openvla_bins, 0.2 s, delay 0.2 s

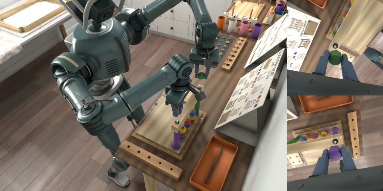R 127 54 853, 7 69 72, -52 64 -56, 29. L 245 -86 976, 7 69 72, -95 -16 25, 29. Base. Camera 943, -7 -69 -72

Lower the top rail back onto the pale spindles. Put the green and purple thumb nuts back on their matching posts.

129 138 139 128 128 128 42 129 138 139 128 128 128 43 128 128 128
